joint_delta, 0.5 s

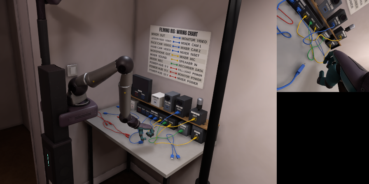R joints 66 61 14 122 -18 -49 -37, 382 -309 57, 13 -33 -93, 95 -22 21, 15, tips 17 26 106, 17 68 108, 6 44 75, -10 41 66, -22 39 59. Torso joints 786. Base. Camera -594 -1186 858, 66 67 -34, 72 -69 5

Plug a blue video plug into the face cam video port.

R557525478475115503330499t500500500i499500499m500500500r500500500l500500500 B500500500
